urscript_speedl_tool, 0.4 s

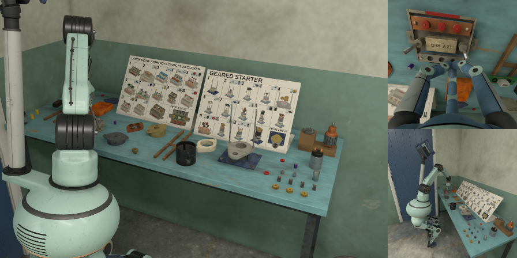R -495 718 1644, 0 100 0, -66 0 75, 0, tips 0 -7 147, 6 4 148, -6 4 147. Base. Camera 783, 1 44 90, 100 -1 0

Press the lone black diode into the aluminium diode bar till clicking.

speedl(in_tool([0.000, 0.001, 0.032, 0.00, 0.00, 0.00]), a=5)
rq_move(255)
set_thumb([0.000, 0.007, -0.001])
set_index([-0.008, -0.006, -0.003])
set_middle([0.007, -0.004, -0.001])
set_base([0.000, 0.000, 0.000])
